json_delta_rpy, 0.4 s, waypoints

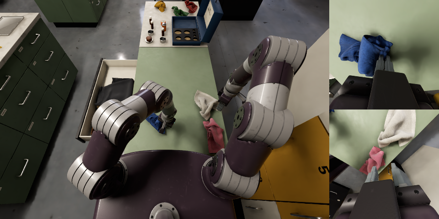R 433 -317 329, 0 0 -100, 77 -64 0, 41. L 396 -6 148, 8 8 -99, -52 -85 -11, 6. Base. Head 0 60. Camera 6 -3 1026, 50 0 -87, 0 -100 0

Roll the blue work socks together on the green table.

{"right": {"position": {"x": 1.5, "y": 0.9, "z": -0.5}, "rotation": {"roll": 0.0, "pitch": 0.1, "yaw": 0.0}}, "left": {"position": {"x": 8.6, "y": 15.6, "z": 32.2}, "rotation": {"roll": -7.0, "pitch": 5.1, "yaw": -2.2}, "grip": 0.06}, "base": {"forward": 0.1, "left": 0.2, "turn_left": 0.0}}
